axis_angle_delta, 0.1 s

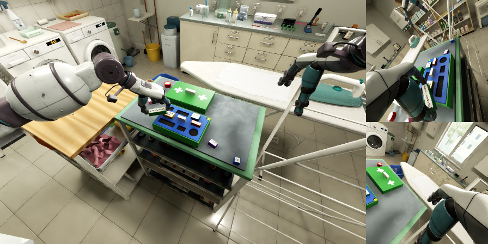R 606 -282 277, 0 0 -100, 100 0 0, 119, tips 21 -14 152, 30 130 154, 6 130 155. L 634 192 114, 13 1 -99, -33 94 -4, 48, tips 21 -12 154, 21 -107 155, 9 -55 80. Camera 194 11 575, 64 9 -77, 14 -99 0

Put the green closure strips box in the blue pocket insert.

right position: 0.0 0.0 0.0
left position: -1.5 -2.2 -0.1; rotation: 0.14 -0.10 -0.98 18.3; gripper: 3.4; thumb: 0.0 -1.0 0.0; index: 0.1 1.1 0.0; middle: 0.0 -0.1 -0.1
